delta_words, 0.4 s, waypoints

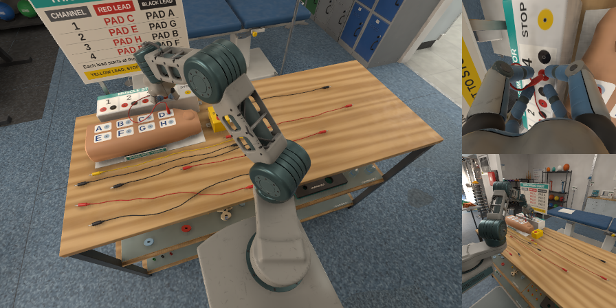R -269 575 691, -16 85 50, -50 37 -78, 30, tips 0 -25 157, 27 0 158, 0 24 157, -25 0 157. Base. Head -18 56. Camera 1526, 0 83 56, 100 0 0

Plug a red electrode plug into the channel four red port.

R right 0 tipaway 0 close 19t500509499i488500497m500489498r510500498 B500500500 E501500
